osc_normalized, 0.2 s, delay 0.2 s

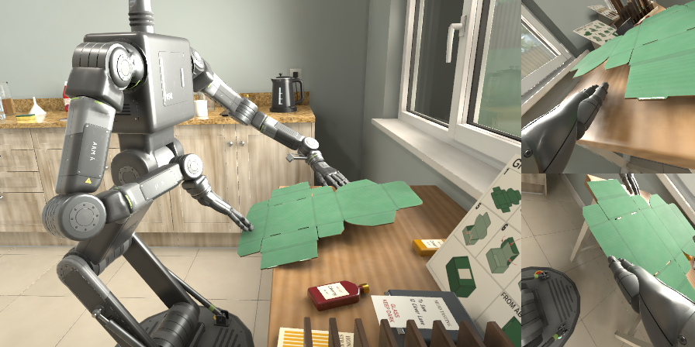R 177 -52 748, -15 -10 -98, 82 54 -18, 30, tips 55 104 74, 27 143 97, 4 155 101, -18 145 97, -39 121 88. L 490 334 729, 19 -23 -95, -60 74 -30, 30, tips 56 -104 75, 27 -143 97, 4 -153 102, -18 -145 97, -39 -121 88. Base. Camera 524 -955 1216, -21 93 -29, 98 21 -3

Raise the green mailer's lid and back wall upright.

[0.000, 0.000, 0.000, 0.000, 0.000, 0.000, 0.38, 0.000, 0.000, 0.000, 0.000, 0.000, 0.000, 0.004, -0.007, 0.006, 0.000, 0.000, 0.000, 0.000, 0.000, 0.000, 0.102, -0.194, -0.013, -0.005, -0.045, 0.011, 0.38, 0.000, 0.000, 0.000, 0.000, 0.000, 0.000, 0.000, 0.000, 0.000, 0.000, 0.000, 0.000, 0.002, 0.009, 0.008, 0.000, 0.000, 0.000]
